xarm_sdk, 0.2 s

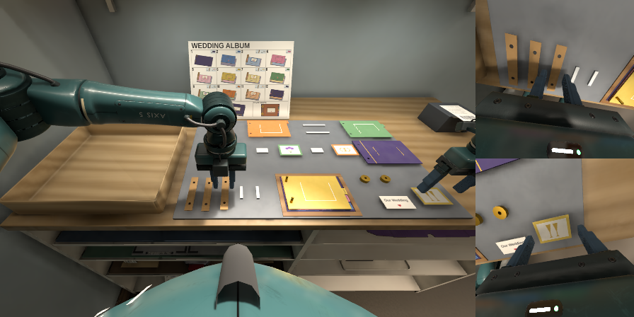R 406 -529 53, 0 0 -100, 0 -100 0, 86. L 419 37 54, 0 0 -100, 0 -100 0, 31. Base. Head 0 44. Camera 112 0 440, 72 0 -69, 0 -100 0
right.set_servo_cartesian([406.0, -529.1, 52.7, -179.8, 0.0, 0.2])
right.set_gripper_position(664)
left.set_servo_cartesian([419.0, 37.2, 53.6, -179.8, -0.2, 0.0])
left.set_gripper_position(240)
base.move(0.0, 0.0, 0.0)
head.move(0.1, 43.9)

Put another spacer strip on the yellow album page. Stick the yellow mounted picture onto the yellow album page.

right.set_servo_cartesian([405.8, -526.1, 36.0, -179.8, 0.0, 0.3])
left.set_servo_cartesian([418.1, 35.7, 36.7, -179.8, -0.2, 0.0])
base.move(0.0, -0.2, 0.0)
head.move(-0.1, 43.9)
